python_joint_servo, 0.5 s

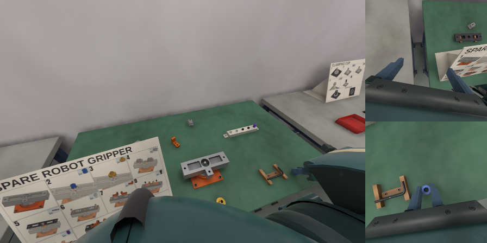R joints 75 121 -124 104 -74 15 -30, 196 -597 886, 48 -6 -87, -10 -99 1, 22. L joints 134 123 -107 120 -91 91 -17, 305 497 1113, 47 -15 -87, -29 -96 0, 110. Torso joints 488. Base. Head -17 43. Camera 109 -25 1421, 70 -22 -68, -29 -96 0
right.servo_j([1.309, 2.103, -2.162, 1.811, -1.286, 0.263, -0.526])
right.gripper.move(0.022)
left.servo_j([2.332, 2.146, -1.874, 2.096, -1.588, 1.582, -0.288])
left.gripper.move(0.110)
torso.move(0.488)
base.move(0.000, 0.000, 0.000)
head.move(-0.299, 0.749)

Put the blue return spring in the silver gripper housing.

right.servo_j([1.216, 2.194, -1.936, 2.071, -1.418, 0.421, -0.501])
right.gripper.move(0.001)
left.servo_j([2.329, 2.154, -1.888, 2.097, -1.597, 1.568, -0.295])
torso.move(0.493)
